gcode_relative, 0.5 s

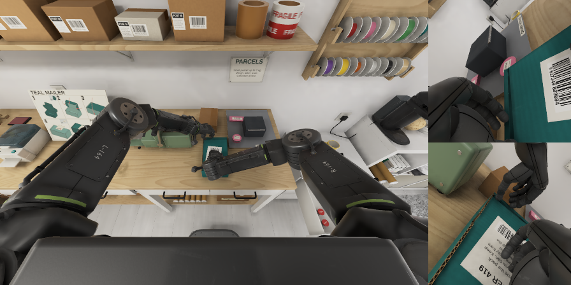R 467 9 935, 10 0 -99, 99 -7 10, 22, tips 13 15 91, 14 63 92, 5 37 63, -8 34 56, -18 33 51. L 612 35 950, 16 0 -99, -42 90 -7, 20, tips 13 -23 104, 18 -56 105, 3 -55 105, -11 -56 103, -23 -58 92. Base. Head 0 54. Camera 124 1 1585, 58 0 -81, 0 -100 0

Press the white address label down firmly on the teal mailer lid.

T1 G91 G1 X1.9 Y-1.0 Z2.4 A0.0 B0.0 C0.0 S19.0
T1 M100 (thumb) 0.0 1.7 -0.2
T2 G91 G1 X0.0 Y0.0 Z0.0 A0.0 B0.0 C0.0 S21.2
T2 M100 (index) 0.7 4.2 -0.8
